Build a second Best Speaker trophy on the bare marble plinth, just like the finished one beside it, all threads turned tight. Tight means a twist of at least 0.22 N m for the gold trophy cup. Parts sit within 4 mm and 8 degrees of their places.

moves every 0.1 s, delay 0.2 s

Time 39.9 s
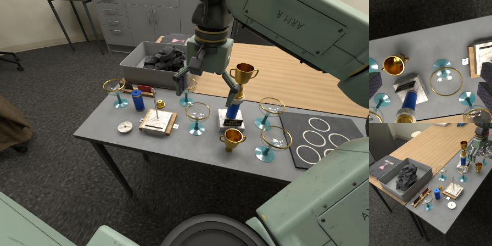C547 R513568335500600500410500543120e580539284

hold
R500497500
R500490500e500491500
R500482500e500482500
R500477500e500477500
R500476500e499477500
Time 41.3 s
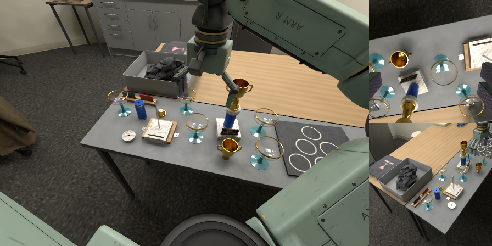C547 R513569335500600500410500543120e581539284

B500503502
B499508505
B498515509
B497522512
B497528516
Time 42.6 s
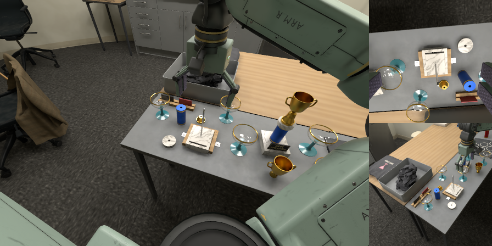C547 R513569335500600500410500543120e580539284

B496530517
B497525514
B498518511
B499511507
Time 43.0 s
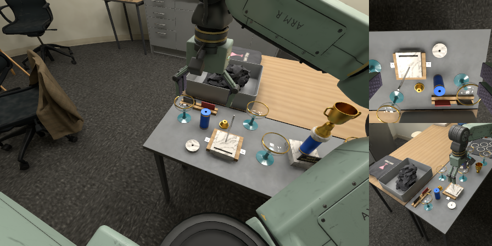C547 R513569335500600500410500543120e581539283

hold
hold
hold
R501505509500505500460 B500501500
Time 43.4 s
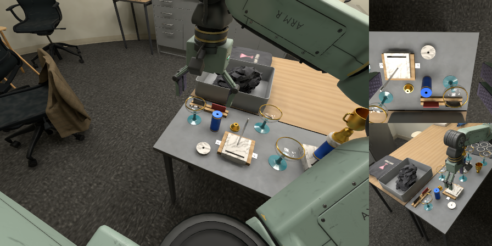C547 R513569335500600500410500543120e581539284

R501510520500511500460
R502513528500516500460
R503515531500519500460
R503516532500519500460
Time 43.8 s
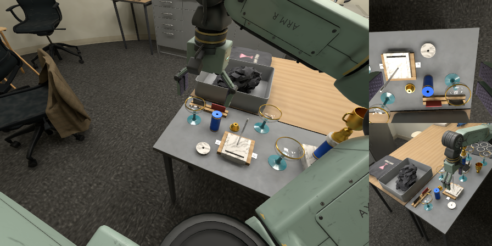C547 R514571339500600500413500549114e580539285

R502516534501519500460
R502516534501519500460
R503516533501520500460
R503516534501520500463
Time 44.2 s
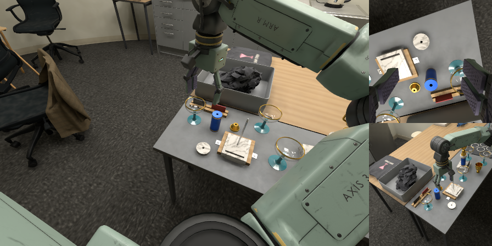C547 R515577353500600499430501571080e576538291

R503516533501519500500
R503516533501519500500
R503517533501520500500
R502517534501520500500
